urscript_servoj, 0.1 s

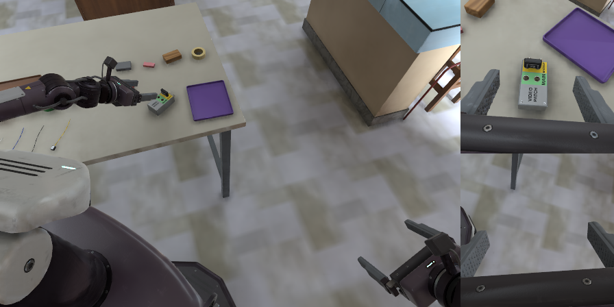R joints 62 118 -48 122 -57 41 -131, 390 -378 280, 44 48 -76, 88 -40 25, 110. L joints 71 97 -89 115 -19 -10 -87, 541 410 126, 79 -12 -60, -13 -99 3, 82. Torso joints 677. Camera 109 -178 859, 44 25 -86, 52 -85 1
servoj([1.0849, 2.0520, -0.8296, 2.1284, -0.9977, 0.7085, -2.2907]) # right
rq_move(0) # right
servoj([1.2403, 1.6943, -1.5602, 2.0075, -0.3269, -0.1790, -1.5235]) # left
rq_move(65) # left
set_torso([0.677])

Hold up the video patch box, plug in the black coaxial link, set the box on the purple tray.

servoj([1.0866, 2.0544, -0.8309, 2.1296, -0.9970, 0.7100, -2.2910]) # right
servoj([1.1994, 1.6114, -1.5911, 1.9435, -0.2477, -0.2241, -1.5529]) # left
